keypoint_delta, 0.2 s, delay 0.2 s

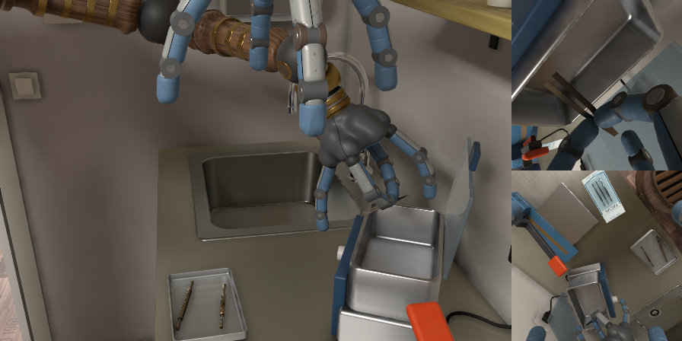R 24 140 521, 0 100 0, -19 0 98, 195, tips 0 -110 179, 109 0 179, 0 109 179, -109 0 179. L 230 422 805, 56 80 -21, 36 -1 93, 1, tips 0 10 163, 138 0 162, 1 -11 163, -57 0 185. Camera 649, 0 41 91, 100 0 0

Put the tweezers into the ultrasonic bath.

R499500500501500500501499500 L511503498503496500507496507t500486488i501500499m499521482r500500500
